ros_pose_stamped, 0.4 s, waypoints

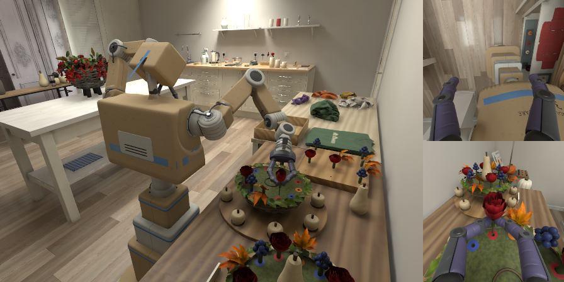R -1 -562 174, -90 -21 -39, -23 97 0, 3, tips 0 -10 145, 0 9 145. L 251 130 315, 0 0 -100, 0 -100 0, 126, tips 0 75 146, 0 -74 147. Base. Camera -697 -722 648, 77 48 -42, 51 -86 -4
right_pose: {position: {x: -0.0007, y: -0.5623, z: 0.1735}, orientation: {x: 0.097, y: -0.829, z: 0.063, w: 0.547}}
right_gripper: {position: 0.0027}
right_thumb: {thumb_x: 0.0000, thumb_y: -0.0103, thumb_z: 0.1449}
right_index: {index_x: 0.0000, index_y: 0.0091, index_z: 0.1454}
left_pose: {position: {x: 0.2508, y: 0.1295, z: 0.3149}, orientation: {x: -1.000, y: 0.000, z: 0.001, w: 0.000}}
left_gripper: {position: 0.1261}
left_thumb: {thumb_x: 0.0000, thumb_y: 0.0746, thumb_z: 0.1460}
left_index: {index_x: 0.0000, index_y: -0.0740, index_z: 0.1466}
base: {forward: 0.0000, left: 0.0000, turn_left: 0.000}

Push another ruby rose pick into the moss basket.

right_pose: {position: {x: -0.0034, y: -0.5616, z: 0.1715}, orientation: {x: 0.096, y: -0.829, z: 0.063, w: 0.547}}
right_gripper: {position: 0.0000}
right_thumb: {thumb_x: 0.0000, thumb_y: -0.0034, thumb_z: 0.1419}
right_index: {index_x: 0.0000, index_y: 0.0000, index_z: 0.1419}
left_pose: {position: {x: 0.2510, y: 0.1304, z: 0.3147}, orientation: {x: -1.000, y: 0.000, z: 0.001, w: -0.001}}
base: {forward: -0.0005, left: -0.0002, turn_left: 0.000}
